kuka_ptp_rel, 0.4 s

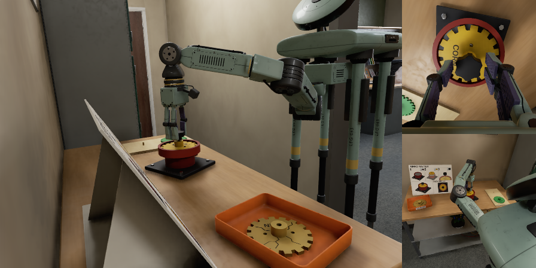R joints -29 113 86 69 -110 -102 23, 812 -81 123, 0 0 -100, 91 42 0, 53. Torso joints 524. Camera 1252 691 317, -55 -80 -22, -82 58 -5

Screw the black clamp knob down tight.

PTP_REL {A1 -0.03, A2 2.35, A3 3.71, A4 -0.16, A5 -3.52, A6 2.32, A7 -48.70}
SET_torso({t1 1.2})
